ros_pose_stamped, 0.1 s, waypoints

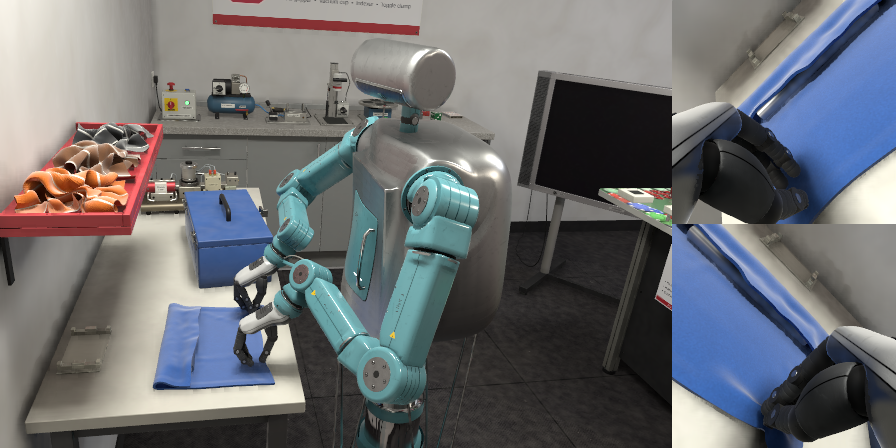R 355 -124 30, 1 0 -100, 100 -2 1, 0, tips 14 40 124, 21 44 123, 5 49 125. L 355 77 28, 1 0 -100, -100 1 -1, 11, tips 15 -34 124, 22 -62 125, 4 -60 125. Base. Camera 441 1133 768, -21 -91 -37, -98 20 6
right_pose: {position: {x: 0.3554, y: -0.1240, z: 0.0298}, orientation: {x: 0.714, y: 0.701, z: 0.002, w: 0.005}}
right_gripper: {position: 0.0000}
right_thumb: {thumb_x: 0.0138, thumb_y: 0.0404, thumb_z: 0.1244}
right_index: {index_x: 0.0214, index_y: 0.0441, index_z: 0.1233}
right_middle: {middle_x: 0.0045, middle_y: 0.0490, middle_z: 0.1253}
left_pose: {position: {x: 0.3549, y: 0.0768, z: 0.0278}, orientation: {x: -0.704, y: 0.710, z: -0.004, w: 0.006}}
left_gripper: {position: 0.0114}
left_thumb: {thumb_x: 0.0150, thumb_y: -0.0341, thumb_z: 0.1239}
left_index: {index_x: 0.0217, index_y: -0.0615, index_z: 0.1254}
left_middle: {middle_x: 0.0042, middle_y: -0.0595, middle_z: 0.1251}
base: {forward: 0.0000, left: 0.0000, turn_left: 0.000}

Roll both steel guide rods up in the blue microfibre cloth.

right_pose: {position: {x: 0.3555, y: -0.1241, z: 0.0296}, orientation: {x: 0.714, y: 0.701, z: 0.002, w: 0.005}}
right_gripper: {position: 0.0003}
right_thumb: {thumb_x: 0.0173, thumb_y: 0.0601, thumb_z: 0.1163}
right_index: {index_x: 0.0193, index_y: 0.0348, index_z: 0.1185}
right_middle: {middle_x: 0.0049, middle_y: 0.0426, middle_z: 0.1220}
left_pose: {position: {x: 0.3532, y: 0.0773, z: 0.0192}, orientation: {x: -0.704, y: 0.710, z: -0.003, w: 0.006}}
left_gripper: {position: 0.0254}
left_thumb: {thumb_x: 0.0147, thumb_y: -0.0268, thumb_z: 0.1245}
left_index: {index_x: 0.0208, index_y: -0.0676, index_z: 0.1255}
left_middle: {middle_x: 0.0041, middle_y: -0.0671, middle_z: 0.1255}
base: {forward: 0.0006, left: 0.0000, turn_left: 0.000}
